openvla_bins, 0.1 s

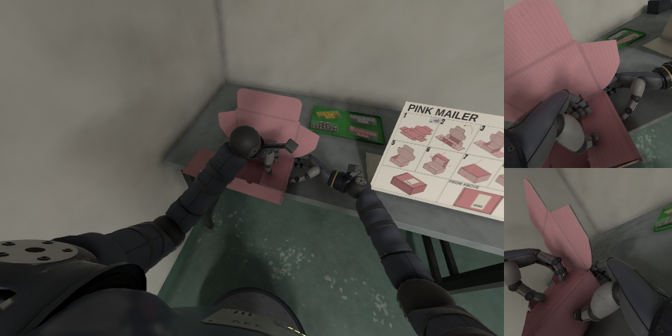R 137 5 685, -97 19 16, -8 -84 53, 77, tips 15 5 126, 21 96 126, 4 97 126, -12 97 122, -28 94 107. L 68 -7 637, 21 67 72, -28 74 -61, 42, tips 13 -20 123, 21 -74 125, 4 -79 124, -12 -80 121, -27 -81 109. Base. Head 16 51. Camera 585, 0 -64 -77

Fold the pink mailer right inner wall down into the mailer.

128 128 128 128 128 128 196 128 128 128 128 128 128 128 128 128 128 128 128 128 128 128 128 128 128 128 128 128 102 128 128 128 128 128 128 128 128 128 128 128 128 128 128 128 128 128 128 128 128
